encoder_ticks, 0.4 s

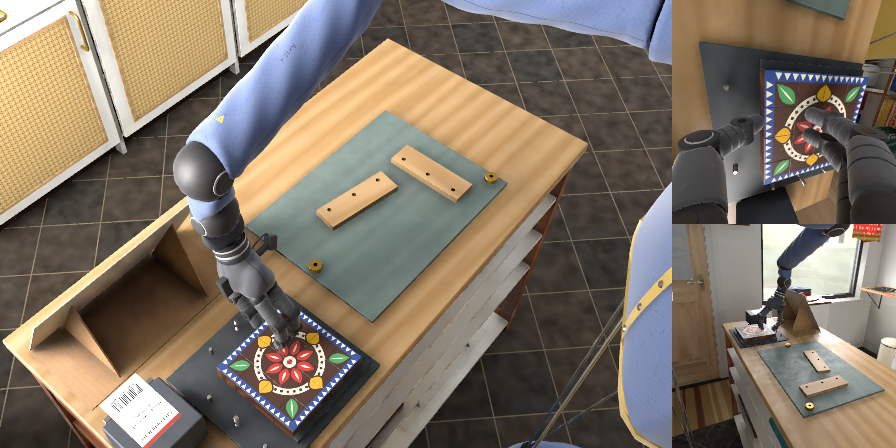R joints 84 16 -112 84 -66 18 0, 698 32 60, -34 14 -93, -86 35 36, 53, tips 0 -38 176, 15 37 178, -15 37 178. Torso joints 876. Base. Camera 396 609 1189, 18 -58 -79, -95 -31 1
3009,2231,779,3006,1293,2252,2053,53,0,-38,176,15,37,178,-15,37,178,876,0,0,2048

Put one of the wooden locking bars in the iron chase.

3015,2232,781,3013,1290,2246,2059,75,0,-54,176,15,50,178,-15,50,178,876,0,0,2048
